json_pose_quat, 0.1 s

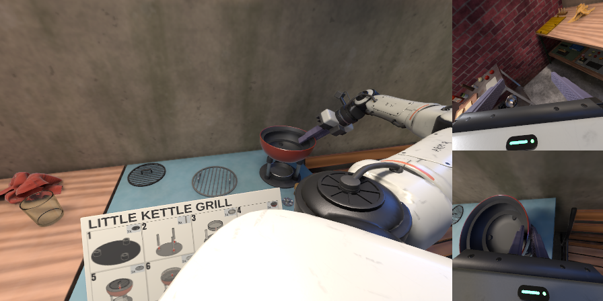R 94 -827 158, 59 -21 -78, -72 -57 -39, 18. L 189 526 435, 80 33 -50, 15 -92 -37, 128. Base. Head -65 32. Camera 108 -82 529, 36 -77 -53, -91 -42 0
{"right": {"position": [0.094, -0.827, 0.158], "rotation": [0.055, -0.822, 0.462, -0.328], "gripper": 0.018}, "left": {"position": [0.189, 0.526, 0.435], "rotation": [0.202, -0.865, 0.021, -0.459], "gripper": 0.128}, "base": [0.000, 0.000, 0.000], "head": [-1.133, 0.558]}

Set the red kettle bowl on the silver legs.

{"right": {"position": [0.093, -0.825, 0.157], "rotation": [0.064, -0.819, 0.464, -0.332], "gripper": 0.000}, "left": {"position": [0.189, 0.527, 0.435]}}
